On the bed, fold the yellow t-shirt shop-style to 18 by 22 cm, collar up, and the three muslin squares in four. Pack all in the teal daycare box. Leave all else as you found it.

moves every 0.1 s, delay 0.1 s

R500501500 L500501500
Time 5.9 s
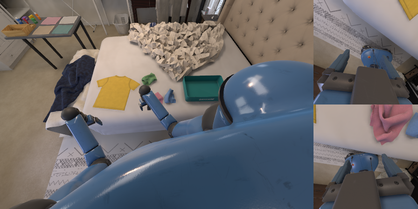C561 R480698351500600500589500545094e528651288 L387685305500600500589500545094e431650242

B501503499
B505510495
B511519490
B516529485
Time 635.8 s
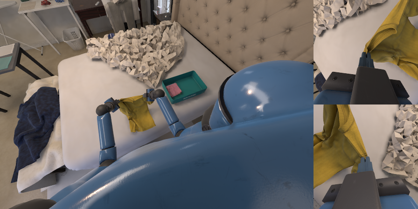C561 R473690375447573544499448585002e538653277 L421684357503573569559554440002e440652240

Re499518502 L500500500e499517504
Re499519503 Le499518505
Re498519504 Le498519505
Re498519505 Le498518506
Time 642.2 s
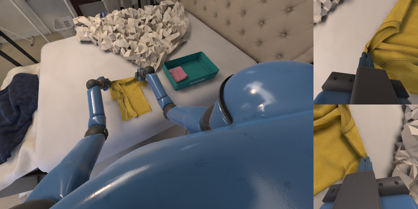C561 R455673410446571545500447585002e521640312 L403672395503572569558555440002e427631278

R498506504 L497507504
R499504502 L499503502
hold
L500501500
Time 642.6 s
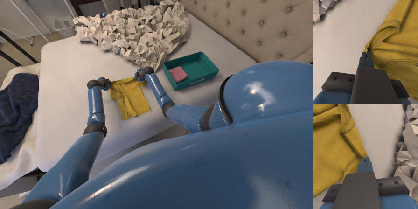C561 R454675412446571545500447585002e520639314 L402675397502572569558555440002e426629280

hold
L500502500
R500503500497500499500 L500504500
R500505500493500497513 L500506500500500500513
R500504502492500496500 L499506502
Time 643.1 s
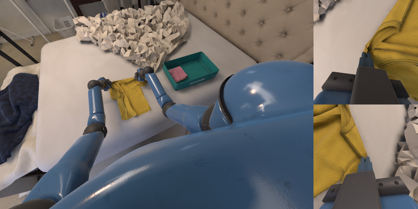C561 R454676412447573542499450586002e520639315 L402675397502572569558555440002e426629280

R499502503492500496516 L498504503500500500517
R499501503493500496500 L498502503
R498501503495500497500 L498502503
R496501506 L497501507501500500500
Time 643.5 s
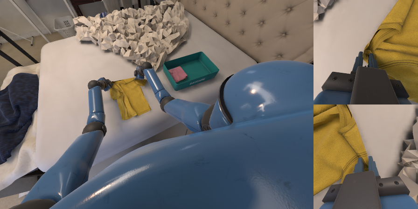C561 R454676413451581534497460591018e517634321 L401677398502572569558555440019e425628281

R495501510 L495502511502500501500
R494502513502500501500 L493502513503500502500
R493501514503500502500 L493501514504500502500
R493500515504500502500 L493500514504500502500
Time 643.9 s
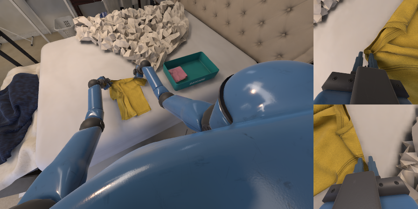C561 R451677418451580534497459591018e515629325 L399677402501570572557558442019e424623285

R493499514505500502500 L493498513504500502500
R494495512505500502500 L492493510504500502500
R494490510504500502505 L491488505504500502504
R495481505503500502500 L490481496
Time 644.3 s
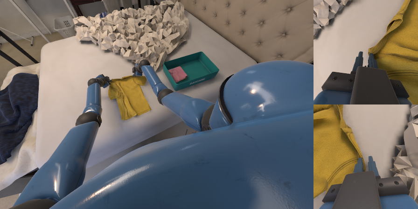C561 R449675423449576539498453588018e513626328 L396674407499565576555564446019e422618290

R496476498502500501510 L489477487499500499509
R498473490 L489476479496500498500
R499474484 L490479475495500498500
R500486488 L494488483497500498500
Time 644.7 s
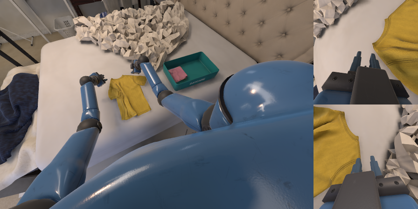C561 R447664422448575541499451587028e513627327 L391664401500567574556561444028e421624284

R500496496 L499497494
hold
hold
hold
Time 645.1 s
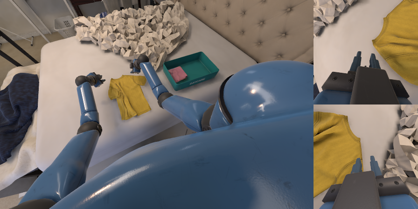C561 R447661419448575541498451587028e514629324 L390662398501568573557559443028e420626281

hold
hold
hold
L500501501
hold
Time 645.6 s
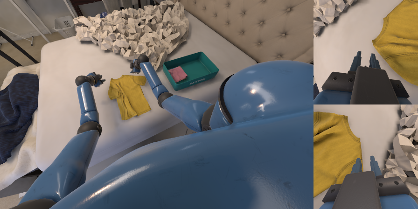C561 R447661420448575541499451587028e514629325 L390662398501568573557560443028e420626281

R500501500
hold
hold
R501500497 L499500498499498499500
R502499494499501500500 L498499495499496498500
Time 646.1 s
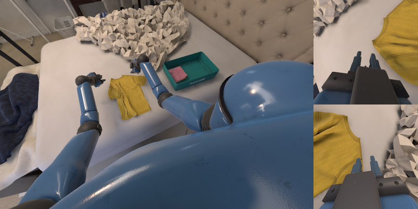C561 R447661420448575541499451587028e514629325 L390662398501569573557559443028e420626281

R503498490498502500500 L497498491499493496500
R504497485498503500500 L495497487498490495500
R504497481498504501500 L494496484497488494500
R504496480497504501503 L494497483497487493503
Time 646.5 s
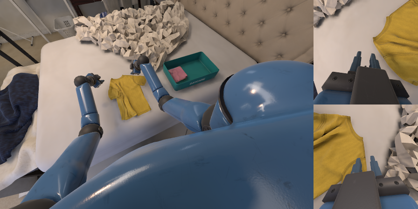C561 R449660414449576541502453588028e515632321 L388661393496571571567554450028e421629279

R504497479496503500500 L495497484497487492500
R504497478496503500500 L496497484497487492500
R503498478497504500500 L496497484497487493500
R503498478497504500500 L497498485497487493500
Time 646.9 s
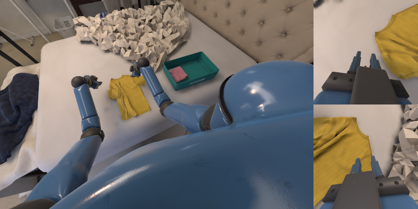C561 R451658405451577540507458590031e516637315 L386659386491574566582543463031e422632275

R503498477497503500500 L499499486497487493500
R502499477497503500500 L500499487497486493500
R501500477496504500500 L501500489497486492500
R501500476496504501500 L503500490497487492503
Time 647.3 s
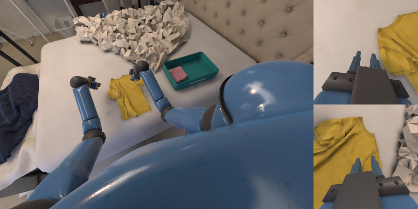C561 R452657395453579539512462592031e518641309 L386658380486578560592532479031e423634273

R500501476497504501500 L504501491497487493500
R500502475497504500500 L505501492497487493500
R500501474497503500500 L507501493497487493500
R500502473496503500503 L508501493497487493500
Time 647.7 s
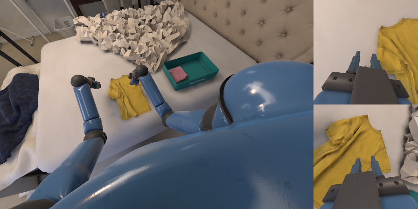C561 R452657384455581538518467592031e519644303 L387658376484583554598521498034e425634273

R499503472496504500500 L508502493497487492500
R498503471497504500500 L507503492497487492500
R497503470497503500500 L508503492497487493500
R497504470496503500500 L509504492497487493500
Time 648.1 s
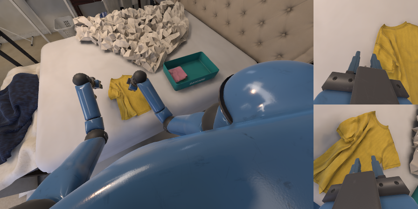C561 R451657371457582536524471593034e521647296 L391658373483587547598510517034e426634274

R497504470496504500500 L509504492497487493500
R496505469497504500500 L508504492497487493500
R495505469497503501500 L508504492498487492500
R495505470496503501500 L509505492498487492500
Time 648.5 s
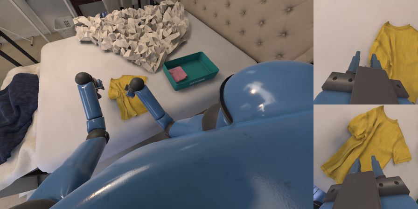C561 R449659358459584535529476593034e523650289 L395659369484590540593500536034e427634274

R495505471496504500500 L509505492497487492500
R494505472497504500500 L508505493497487493500
R493506474497503500500 L508505493497486493500
R493506475496503500500 L508506493497486492500
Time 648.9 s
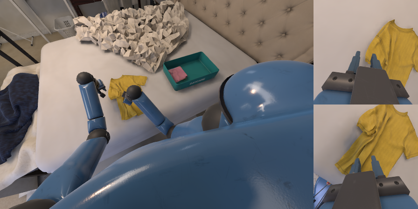C561 R447660345460586533535481592034e525651283 L398661366488593533583492555034e428634274

R493506476496504500500 L507506494497487492500
R492507478497504501500 L506507494497487493500
R492508479497503501500 L507508495497487493500
R492509479497503500500 L508509496497487492500
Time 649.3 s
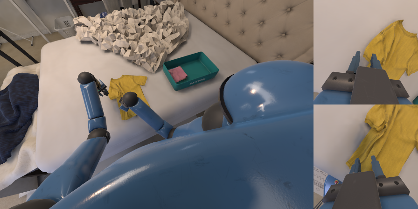C561 R443663335461587531540486591034e525652280 L401664363492596527569486571034e429634275

R492511480496504500500 L508510497497487492500
R492512481496504500500 L507511497497487493500
R492513481497503500500 L508512497497487493500
R491513482497503501500 L508512498497487493500
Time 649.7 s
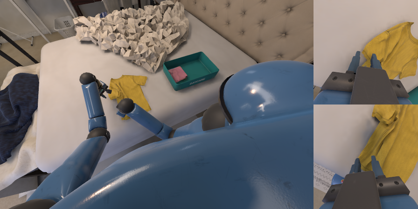C561 R440667326463588528545490589034e526652277 L405668362498598521551483584034e429634275

R492512484497503501500 L507511499498488493500
R493512487497503500500 L506510499498490494500
R494509491498502500500 L504509499499492496500
R496506494499501500500 L503506500499495497500
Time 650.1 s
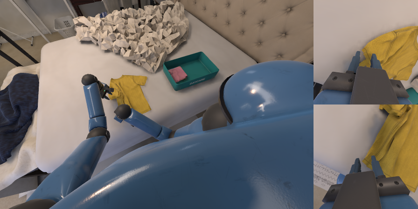C561 R436672320464589526549494587034e526652276 L408672361504598518534482592034e428633276

R499503497499501500500
hold
R500501500
hold
L500502500
R500505501 L500506500
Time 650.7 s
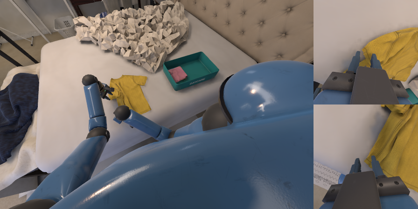C561 R436673319464590526550495586034e525652276 L408673361506598517531482593034e428633276

R500510501 L501510501
R499513501 L501512501
R499512501 L500512501
R500507500 L500508500
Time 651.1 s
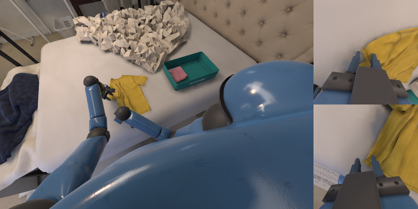C561 R435676319464590526550495586034e526652275 L409677361506598517531482593034e428634276

L500503500
hold
hold
R500504500 L500503500
R500507500 L500506500
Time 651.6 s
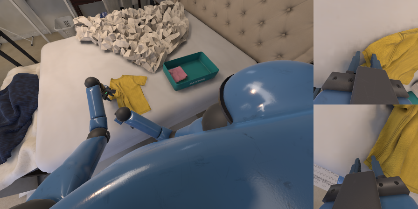C561 R435678319464590526550495586034e527652275 L409678361506598517531482593034e429634275

R500508500 L500508500
R499507500 L500507500
L500504500
R500502500 L500502500
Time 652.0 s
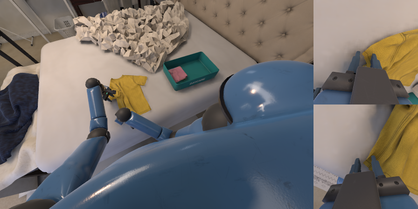C561 R435681319464590526550495586034e527652275 L409681361506598517531482593034e429634275

hold
hold
R500502500 L500502500
L500503501
R500503500 L500503501
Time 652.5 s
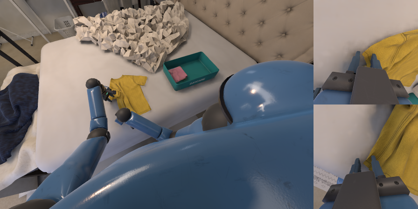C561 R435681319464590526550495586034e527652275 L409681361506598517531482593034e429634275

L500503501
L500504500
R499503501 L500504500
L500504501
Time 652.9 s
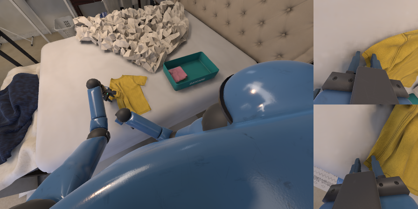C561 R435681319464590526550495586034e527652275 L409682362506598517531482593034e429634275

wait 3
L500504501
hold
R499503501500500500496 L500504501501500500496
hold
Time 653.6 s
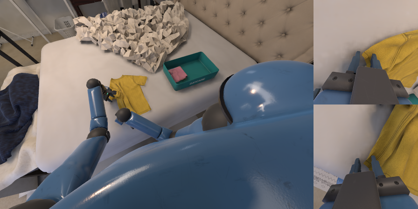C561 R435681320464590526550495586034e527652275 L408682362506598517531482593034e428634276

R500503502500500500491 L501504502500500500491
L501504503
R500503502499500500495 L501503504501500500491
R500503502499499500492 L501503504501500500490
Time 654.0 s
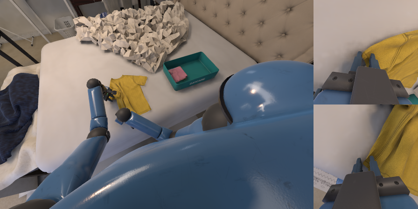C561 R435681320464590527550494586025e527652276 L409683362506598517531483593026e428633276

R500503502500499500490 L501503503501500500497
R500503501500500501497
R500504501499500501497 L501503502500500499494
R500504501499500500500 L501503503
